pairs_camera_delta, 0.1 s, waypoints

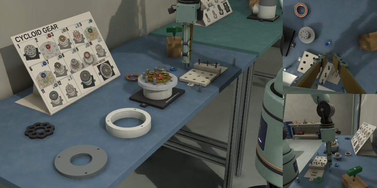R 200 -167 1682, 2 90 43, 31 -42 85, 30. Base. Camera 653, -2 -90 -44

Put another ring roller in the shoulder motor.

position x=+0 y=+15 z=+8 rotation rx=+0.1 ry=+0.0 rz=+0.0 | base forward=+0 left=+0 turn_left=+0.0
